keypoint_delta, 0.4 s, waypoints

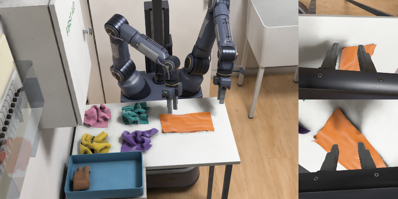R 50 1230 1315, 1 95 -31, 56 26 79, 36. L 280 1205 1343, -10 95 -30, 5 -30 -95, 36. Base. Camera 2169, -3 66 75, 100 5 0

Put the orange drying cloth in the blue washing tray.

R532496461478518548519499522 L539483475487513526486499541 B500500500
